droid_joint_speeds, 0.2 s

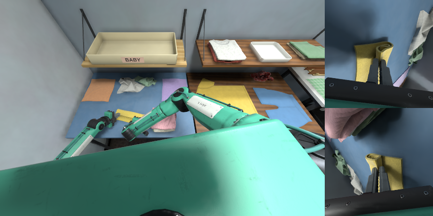R joints 57 -9 -122 76 21 -90 49, 487 97 36, 70 -23 -68, -60 33 -73, 4. L joints 4 41 -33 94 43 -29 -92, 559 261 37, 62 -40 -67, 63 -26 73, 4. Torso joints 792. Base. Camera 120 -9 807, 49 -9 -87, -18 -98 0

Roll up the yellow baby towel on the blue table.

[-0.02, -0.02, -0.01, -0.03, -0.02, -0.03, -0.01, 0.95, -0.03, 0.01, 0.00, -0.01, 0.03, 0.10, -0.03, 0.95, 0.000, 0.000, 0.000, 0.00]
